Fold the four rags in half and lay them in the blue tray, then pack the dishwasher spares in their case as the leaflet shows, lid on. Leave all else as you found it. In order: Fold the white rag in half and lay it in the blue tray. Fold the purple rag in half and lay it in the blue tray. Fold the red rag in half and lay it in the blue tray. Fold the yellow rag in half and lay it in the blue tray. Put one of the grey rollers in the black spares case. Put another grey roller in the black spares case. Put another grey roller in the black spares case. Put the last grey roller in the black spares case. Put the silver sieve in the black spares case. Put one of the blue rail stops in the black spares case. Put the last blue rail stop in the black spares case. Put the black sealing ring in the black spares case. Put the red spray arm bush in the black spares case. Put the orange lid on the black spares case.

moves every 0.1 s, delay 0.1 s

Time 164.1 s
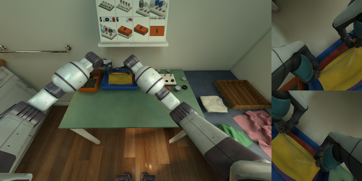C552 R481647418498599511482489598000t512553651i527563655m506573653e565622305 L442643421501599511484511402000t518456652i529441654m506434652e375600291 E500552

R499493491 L500490488
R499493491 L499491488
R500495491 L500492488
R500494491 L501491488
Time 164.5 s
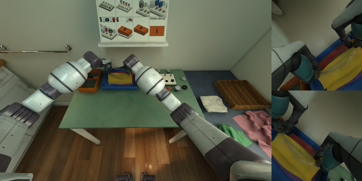C552 R481644415498599511482489598000t512553651i527563655m506573653e566623304 L442639416501599511484511402000t518456652i529441654m506434652e371599289 E500552

R501494491 L500491488
R500495490 L500493487
R500495491 L500493487
R500494491 L500493487
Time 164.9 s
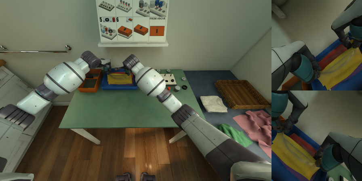C552 R481642411498599511482489598000t512553651i527563655m506573653e567624302 L442636411501599511484511402000t518456652i529441654m506434652e368598286 E500552

R500495491e506500500 L500494486
R500497492 L500499486
R500499493 L500503488
R499503496 L500508494
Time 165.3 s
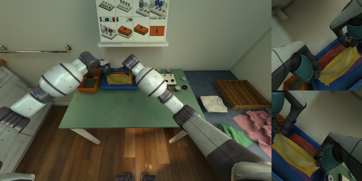C552 R481640407498599511482489598000t512553651i527563655m506573653e569624302 L442635405501599511484511402000t518456652i529441654m506434652e365598283 E500552

R499506500 L500512500
R500508505 L500515505
R500509507 L500514507
R500509507 L500513508
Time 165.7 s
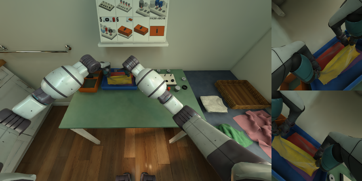C552 R481643409498599510482489598000t512553651i527563655m506573653e569624301 L442640406501599511484511402000t518456652i529441654m506434652e367599282 E500552

R500508507 L500512509
R500507508 L500511510
R501507508 L500511511500500500500
R501507508 L500510511
